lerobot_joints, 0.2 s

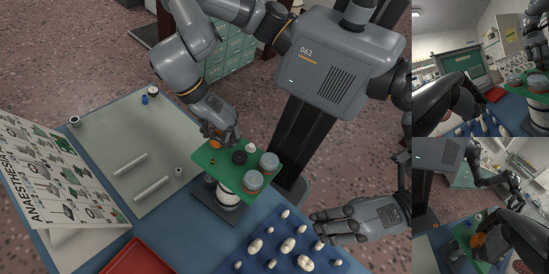R joints 95 72 -73 104 140 -75 -59, 500 -101 240, 0 0 -100, -33 94 0, 33, tips 17 21 124, 26 70 125, 6 71 124, -13 40 67. L joints 11 43 7 135 66 -68 22, 531 178 234, 23 -53 -82, -84 31 -44, 0, tips 15 -38 123, 24 -49 124, 6 -50 124, -13 -51 121. Torso joints 610. Base. Camera 849 101 723, -53 -35 -77, -62 78 7
{"right_j1.pos": 94.7, "right_j2.pos": 72.0, "right_j3.pos": -73.2, "right_j4.pos": 103.8, "right_j5.pos": 139.8, "right_j6.pos": -75.2, "right_j7.pos": -58.6, "right_grip.pos": 34, "right_thumb_x.pos": 16.5, "right_thumb_y.pos": 21.2, "right_thumb_z.pos": 123.6, "right_index_x.pos": 25.6, "right_index_y.pos": 70.2, "right_index_z.pos": 125.0, "right_middle_x.pos": 5.6, "right_middle_y.pos": 71.3, "right_middle_z.pos": 124.5, "right_ring_x.pos": -13.1, "right_ring_y.pos": 40.0, "right_ring_z.pos": 66.6, "left_j1.pos": 11.4, "left_j2.pos": 42.5, "left_j3.pos": 7.3, "left_j4.pos": 135.5, "left_j5.pos": 65.9, "left_j6.pos": -67.9, "left_j7.pos": 22.3, "left_grip.pos": 0, "left_thumb_x.pos": 15.4, "left_thumb_y.pos": -38.3, "left_thumb_z.pos": 122.6, "left_index_x.pos": 23.6, "left_index_y.pos": -48.9, "left_index_z.pos": 124.3, "left_middle_x.pos": 5.6, "left_middle_y.pos": -50.1, "left_middle_z.pos": 124.0, "left_ring_x.pos": -13.0, "left_ring_y.pos": -51.5, "left_ring_z.pos": 121.0, "t1.pos": 610.2, "forward.pos": 0.0, "left.pos": 0.0, "turn_left.pos": 0.0}

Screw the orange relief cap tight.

{"right_j1.pos": 94.6, "right_j2.pos": 71.7, "right_j3.pos": -73.1, "right_j4.pos": 103.4, "right_j5.pos": 140.0, "right_j6.pos": -75.7, "right_j7.pos": -58.8, "right_grip.pos": 25, "right_thumb_x.pos": 16.5, "right_thumb_y.pos": 25.3, "right_thumb_z.pos": 123.6, "right_index_x.pos": 24.6, "right_index_y.pos": 63.6, "right_index_z.pos": 125.0, "right_middle_x.pos": 5.6, "right_middle_y.pos": 66.2, "right_middle_z.pos": 124.5, "right_ring_x.pos": -13.1, "right_ring_y.pos": 40.0, "right_ring_z.pos": 66.7, "left_j1.pos": 11.4, "left_j2.pos": 42.5, "left_j3.pos": 7.3, "left_j4.pos": 135.4, "left_j5.pos": 65.9, "left_j6.pos": -67.9, "left_j7.pos": 22.3, "left_grip.pos": 0, "left_thumb_x.pos": 15.8, "left_thumb_y.pos": -41.2, "left_thumb_z.pos": 122.4, "left_index_x.pos": 23.6, "left_index_y.pos": -51.7, "left_index_z.pos": 124.3, "left_middle_x.pos": 5.6, "left_middle_y.pos": -49.9, "left_middle_z.pos": 123.3, "left_ring_x.pos": -13.5, "left_ring_y.pos": -52.1, "left_ring_z.pos": 121.1, "t1.pos": 610.2, "forward.pos": 0.0, "left.pos": 0.0, "turn_left.pos": 0.0}
